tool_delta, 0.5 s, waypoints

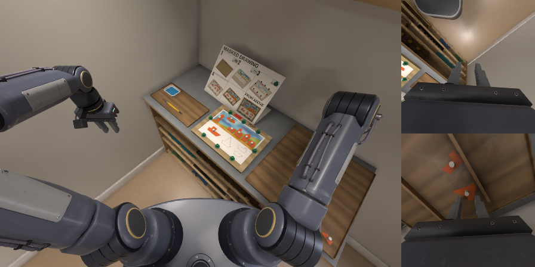R 601 706 388, 0 100 0, -26 0 96, 29. L -336 495 353, 0 100 0, -100 0 0, 30. Base. Head 0 56. Camera 768, 0 83 56, 100 0 0

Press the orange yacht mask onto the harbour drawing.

R501496532501501500500 L500500500 B500500500 E500500
